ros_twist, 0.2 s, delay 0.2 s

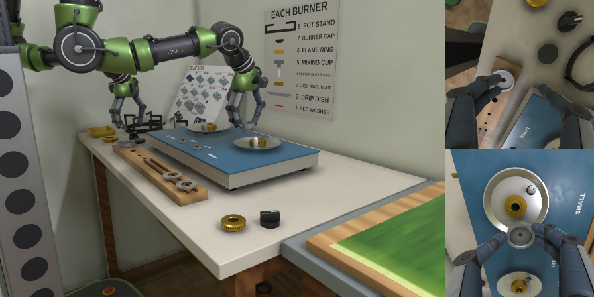R 421 -356 947, 0 1 -100, -99 12 0, 39, tips 0 -28 145, 12 27 147, -12 28 146. L 278 58 916, 0 -1 -100, 99 13 0, 60, tips 0 39 146, 12 -38 147, -12 -38 146. Base. Camera -264 -991 1131, 65 71 -27, 73 -69 -3

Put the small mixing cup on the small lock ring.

right_twist: {linear: {x: 0.000, y: -0.004, z: -0.002}, angular: {x: 0.00, y: 0.00, z: 0.00}}
right_gripper: {position: 0.024}
right_thumb: {thumb_x: 0.000, thumb_y: 0.000, thumb_z: 0.000}
right_index: {index_x: 0.000, index_y: 0.000, index_z: 0.000}
right_middle: {middle_x: 0.000, middle_y: 0.000, middle_z: 0.000}
left_twist: {linear: {x: 0.000, y: 0.000, z: 0.000}, angular: {x: 0.00, y: 0.00, z: 0.00}}
left_gripper: {position: 0.061}
left_thumb: {thumb_x: 0.000, thumb_y: 0.000, thumb_z: 0.000}
left_index: {index_x: 0.000, index_y: 0.000, index_z: 0.000}
left_middle: {middle_x: 0.000, middle_y: 0.000, middle_z: 0.000}
cmd_vel: {linear: {x: 0.000, y: 0.000}, angular: {z: 0.00}}
